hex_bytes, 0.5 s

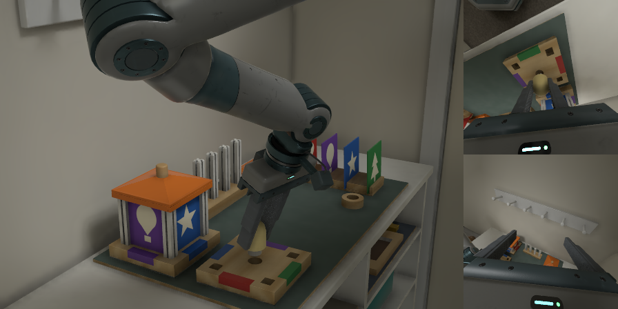R 234 -46 1243, -85 50 18, 20 0 98, 128. L 34 494 961, -26 93 27, -71 1 -70, 37. Camera 577, 0 34 94, 100 1 0

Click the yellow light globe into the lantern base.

7FF8078058008008000008097EF813800800800C89
